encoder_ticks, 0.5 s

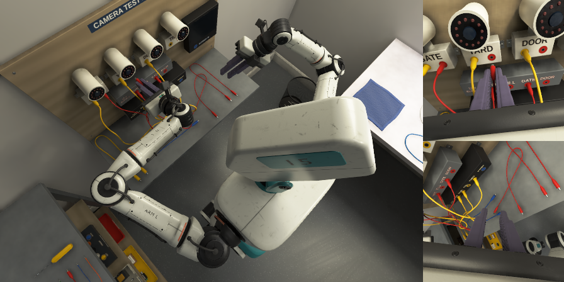R joints 69 67 -36 119 98 -89 -86, 451 -237 274, 40 42 -82, -58 -58 -57, 26. L joints 103 21 -99 107 30 -83 -85, 630 44 284, 94 1 -35, 1 -100 -1, 10. Torso joints 342. Base. Camera 107 223 1038, 22 -27 -94, -69 -72 4
2837,2816,1635,3398,3163,1037,1074,26,3217,2292,925,3270,2387,1103,1078,10,342,0,0,2048

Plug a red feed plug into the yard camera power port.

2837,2815,1635,3397,3164,1037,1073,26,3210,2286,925,3222,2384,1143,1059,0,342,0,0,2048
